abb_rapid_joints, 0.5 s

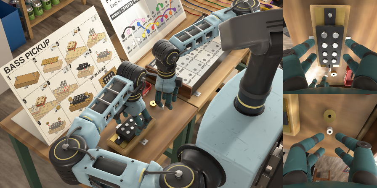R joints 86 54 -97 124 -94 85 -35, 363 -172 46, -8 -2 -100, 26 -97 0, 22, tips 18 -19 131, 19 19 131, -19 19 131, -19 -19 131. L joints 77 18 -84 103 -102 94 84, 394 -8 64, 0 0 -100, 100 0 0, 61, tips 19 39 131, 19 -39 131, -19 -39 131, -19 39 131. Torso joints 638. Base. Camera -73 584 1016, 40 -55 -73, -80 -60 1
T_ROB_R: MoveAbsJ [86.1,54.0,-97.4,124.2,-94.0,85.5,-34.6], vmax, fine, tool0;
T_ROB_R: g_MoveTo 21.8;
T_ROB_R: Set_thumb [18.4,-19.2,131.3];
T_ROB_R: Set_index [18.6,18.8,130.8];
T_ROB_R: Set_middle [-18.6,19.2,130.7];
T_ROB_R: Set_ring [-18.6,-19.2,130.9];
T_ROB_L: MoveAbsJ [77.0,17.6,-84.4,103.0,-102.0,94.2,84.4], vmax, fine, tool0;
T_ROB_L: g_MoveTo 61.3;
T_ROB_L: Set_thumb [18.8,39.0,130.7];
T_ROB_L: Set_index [18.6,-38.5,130.8];
T_ROB_L: Set_middle [-18.6,-38.7,131.1];
T_ROB_L: Set_ring [-18.6,38.7,130.8];
Set_torso [638.0];
Set_base [0.0,0.0,0.0];

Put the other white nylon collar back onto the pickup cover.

T_ROB_R: g_MoveTo 21.9;
T_ROB_R: Set_thumb [18.4,-18.6,131.2];
T_ROB_R: Set_index [18.6,18.9,130.7];
T_ROB_R: Set_middle [-18.6,19.2,130.6];
T_ROB_R: Set_ring [-18.6,-19.3,130.8];
T_ROB_L: MoveAbsJ [78.4,17.4,-83.0,103.2,-100.1,95.9,84.7], vmax, fine, tool0;
T_ROB_L: g_MoveTo 62.4;
T_ROB_L: Set_thumb [18.8,39.4,130.7];
T_ROB_L: Set_index [18.6,-39.3,130.8];
T_ROB_L: Set_middle [-18.6,-39.2,131.1];
T_ROB_L: Set_ring [-18.6,39.6,130.8];
Set_base [0.0,0.1,0.0];
